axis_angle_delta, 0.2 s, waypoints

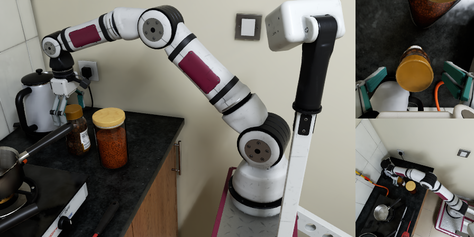R 929 -85 137, -1 -1 -100, 0 100 -1, 120. Camera 296 793 685, 25 -84 -48, -96 -28 -2

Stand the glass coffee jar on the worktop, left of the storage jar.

position: -0.1 0.0 -2.5; rotation: -0.09 -1.00 0.00 0.1
